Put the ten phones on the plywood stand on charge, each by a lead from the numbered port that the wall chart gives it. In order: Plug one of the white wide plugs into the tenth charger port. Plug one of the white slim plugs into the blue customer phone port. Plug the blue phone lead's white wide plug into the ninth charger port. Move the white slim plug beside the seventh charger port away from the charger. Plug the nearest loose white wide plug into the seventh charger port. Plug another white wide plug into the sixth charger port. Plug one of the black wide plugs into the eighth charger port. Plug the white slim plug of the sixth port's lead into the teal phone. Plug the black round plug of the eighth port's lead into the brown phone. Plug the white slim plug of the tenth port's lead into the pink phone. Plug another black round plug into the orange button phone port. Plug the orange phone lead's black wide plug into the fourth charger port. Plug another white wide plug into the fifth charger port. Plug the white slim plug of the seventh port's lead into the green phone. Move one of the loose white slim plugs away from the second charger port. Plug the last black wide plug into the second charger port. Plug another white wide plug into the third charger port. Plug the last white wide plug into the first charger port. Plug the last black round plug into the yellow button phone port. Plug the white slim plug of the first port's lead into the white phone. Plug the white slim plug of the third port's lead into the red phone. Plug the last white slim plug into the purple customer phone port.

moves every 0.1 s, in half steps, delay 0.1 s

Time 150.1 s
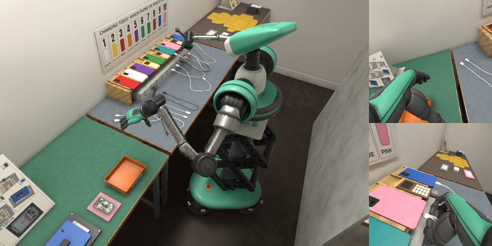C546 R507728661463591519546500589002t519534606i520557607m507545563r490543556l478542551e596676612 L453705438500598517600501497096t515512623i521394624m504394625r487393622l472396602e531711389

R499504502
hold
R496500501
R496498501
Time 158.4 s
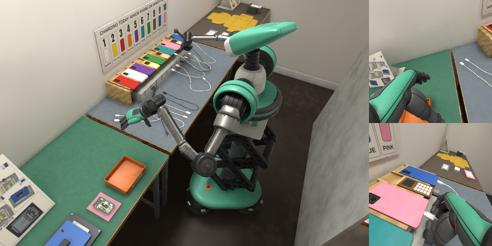C546 R505730662465592517545500589009t518529607i518564608m507544574r490540566l478539559e593676611 L453706438500598517600501497096t515512623i521394624m504394625r487393622l472396602e531711389

Ri501495500
R500500500500500502500i501495500
Rt500502500i501495500
Rt501503497i501494497m499500499r500500499
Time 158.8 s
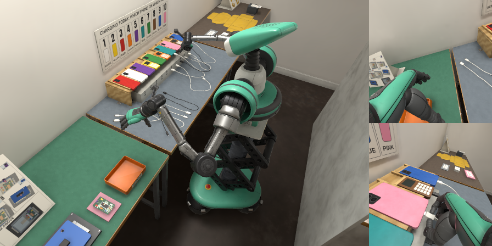C546 R505730662465592517545500589003t517534607i518559608m507544574r490540566l478539559e594676611 L453706438500598517600500497096t515512623i521394624m504394625r487393622l472396602e531711389

Rt501510493i502489492m500500497r500500497l500500497
Rt502516490i503485489l501500497
Rt502515492i503486491m500500497r500500497
R498498500t502516492i503485492m500500497r500500497l501501498
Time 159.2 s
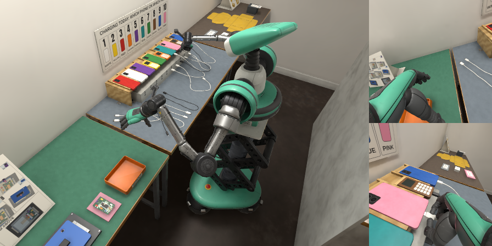C546 R505730662465592517545500589001t518535605i519557607m507544571r490540563l479539557e594676611 L453706438500598517600500497096t515512623i521394624m504394625r487393622l472396602e531711389

R496498501m500500497l501501498
Ri503485491m500500497r500500497l500500498
Rt503516491m500500497r500500497l500500498
hold
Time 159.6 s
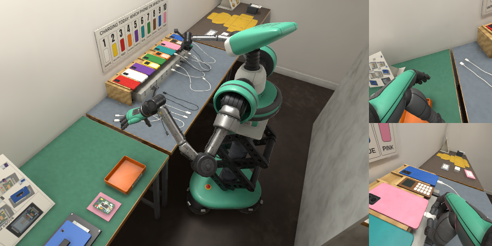C546 R505730662465592518545500589000t517535606i519557607m507544567r491540560l479540554e593676611 L453705438500598517600501497096t515512623i521394624m504394625r487393622l472396602e531711389

Rm500500497r499501497l500501498
R498498500499502496500
R496496501492510483500
R494492500487516472500m500501499r500501499l500501499
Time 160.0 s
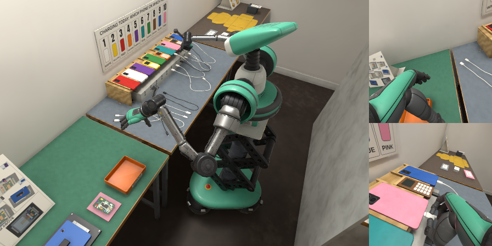C546 R506730662467593517547500588000t517535606i519557607m507544564r490541557l479541552e593676611 L453705438500598517600501497096t515512623i521394624m504394625r487393622l472396602e531711389

R493496498495516489500
R493500498504514509500
R492498502500508500500r500502499
R491496504492502483500
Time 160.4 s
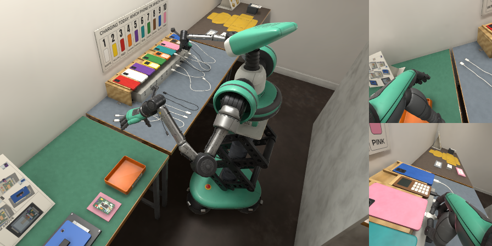C546 R505730661474595517556500583001t517535605i519557607m507545563r490542556l478542551e586676608 L453705438500598517600501497096t515512623i521394624m504394625r487393622l472396602e531711389

R490498502499500496500
R490502502511500518500
R490502502507500513500
R489498505497498497500
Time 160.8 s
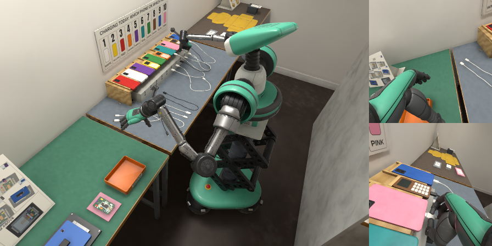C546 R505730662473594519557500582001t515535605i519557607m507545563r490543556l478542551e584677608 L453705438500598517600501497096t515512623i521394624m504394625r487393622l472396602e531711389

R486498503
R484498504500500498500
R484500504502500501500
R485500506503498503500
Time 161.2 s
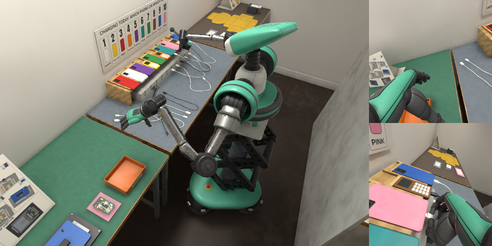C546 R505729662476595517557500582000t515535605i519557607m507545563r490543556l478542551e583677607 L453705438500598517600501497096t515512623i521394624m504394625r487393622l472396602e531711389

Rt507516492e493492498
Rt505515491i503484490
hold
R486500503500500500500
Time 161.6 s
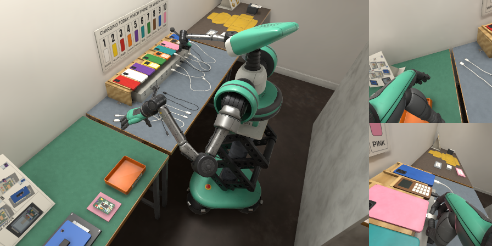C546 R504729662474595518556499583000t514536605i519557607m507545563r490543556l478542551e583676607 L453705438500598517600501497096t515512623i521394624m504394625r487393622l472396602e531711389

R486500503500500498500
R484498504496502491500
R484498504494504485500
R484500504500506502500
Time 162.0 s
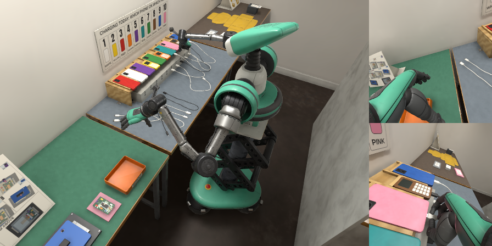C546 R504729662478596517558499582000t513536605i519557607m507545563r490543556l478542551e581676606 L454705438500598517600501497096t515512623i521394624m504394625r487393622l472396602e531711389

R486502501508506517500
R486500503502502501500
R485498506494500483500
R484500504501500498500
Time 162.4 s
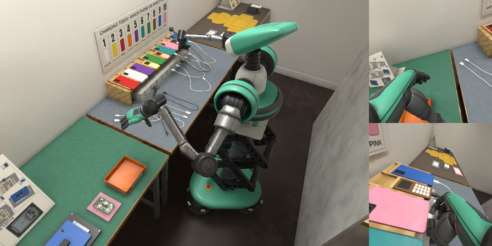C546 R503729663478596518560498580000t512536605i519557607m507545563r490543556l478542551e579676606 L454705438500598517600501497096t515512623i521394624m504394625r487393622l472396602e531711389

R484502504511500520500
R486500503508498515500
R485500506500498498500
R484500504496498493500
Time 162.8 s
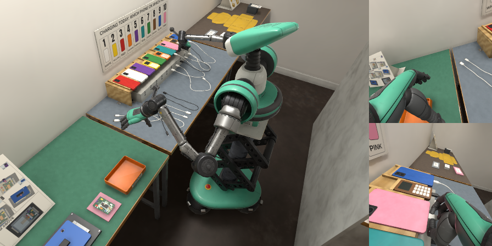C546 R503729663473594522560499580000t512536605i519557607m507545563r490543556l478542551e581677606 L454705438500598517600501497096t515512623i521394624m504394625r487393622l472396602e531711389

hold
R484500504500500498500
hold
hold
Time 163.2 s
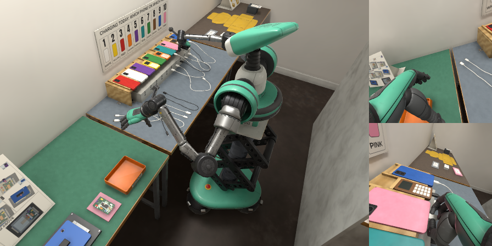C546 R503729663476595521561498579000t511536604i519557607m507545563r490543556l478542551e579677605 L453705438500598517600501497096t515512623i521394624m504394625r487393622l472396602e531711389

R490500502t506511495i502487493
R494500501t502504498i501495498
R498500500500500500500t500499500i499500500
R500498500t499498500i497501499
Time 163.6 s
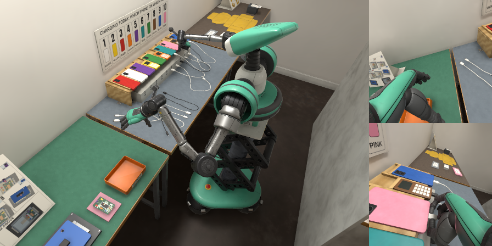C546 R503729663476595521561498580000t512536605i522557608m507545563r490543556l478542551e580677606 L453705438500598517600501497096t515512623i521394624m504394625r487393622l472396602e531711389

Rt500497500i499501499
Rt500497500i499502499
R504492499t501494502i499506500m500500502r500499501l500499501
R507484496t504495501i499507500m500499505r500499502
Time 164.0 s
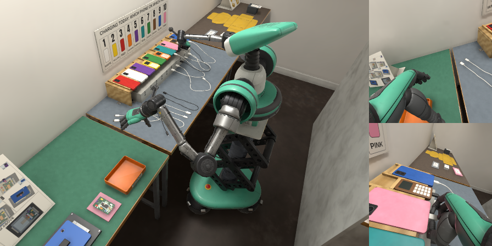C546 R503729663476595521561498580005t511532605i518560607m507545563r490543556l478542551e580676606 L453706438500598517600500497096t515512623i521394624m504394625r487393622l472396602e531711389

R512474489t505497501i500504500m500500506r500498506l501498505
R517464477i500501500m500500506r500499504l501499504e528480514
R526454456500498502500t503500500m500500506r500499507e544476520
R533454432501496504500t502500500r500499505l501499503e557480521
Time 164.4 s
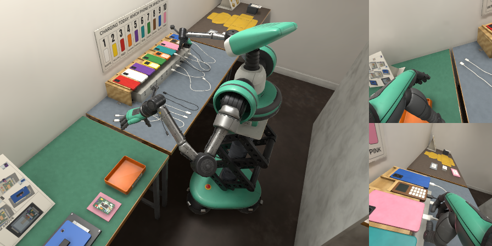C546 R506723659475595521560498580012t516528606i518566607m507544570r490541561l479540555e584674608 L453706438500598517600500497096t515512623i521394624m504394625r487393622l472396602e531711389

R542470411501494504500r500499503
R551494397501492506500r500500502l500499502
R555512389501490506500m500500501l500500502
R554522388501490506500
